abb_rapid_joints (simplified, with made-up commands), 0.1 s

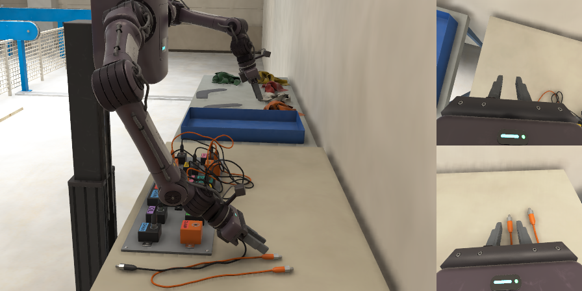R joints 23 71 -90 91 30 -11 -104, 442 -384 36, 78 11 -61, 13 -99 0, 32. L joints 113 93 -122 117 -63 -17 -60, 440 423 251, 37 6 -93, 17 -99 0, 28. Torso joints 926. Base. Camera 385 -1541 670, -5 95 -31, 100 6 2
T_ROB_R: MoveAbsJ [22.5,71.4,-90.2,90.7,30.2,-10.7,-104.1], v10, fine, tool0;
T_ROB_R: g_MoveTo 31.5;
T_ROB_L: MoveAbsJ [112.6,92.6,-122.4,116.8,-62.6,-17.1,-59.8], v10, fine, tool0;
T_ROB_L: g_MoveTo 28.2;
Set_torso [925.5];
Set_base [0.0,0.0,0.0];

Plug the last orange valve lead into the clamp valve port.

T_ROB_R: MoveAbsJ [22.9,67.2,-89.5,85.2,29.0,-9.8,-103.5], v300, fine, tool0;
T_ROB_L: MoveAbsJ [112.7,92.9,-122.4,117.0,-62.7,-17.2,-59.9], v20, fine, tool0;
Set_base [0.1,0.0,0.0];
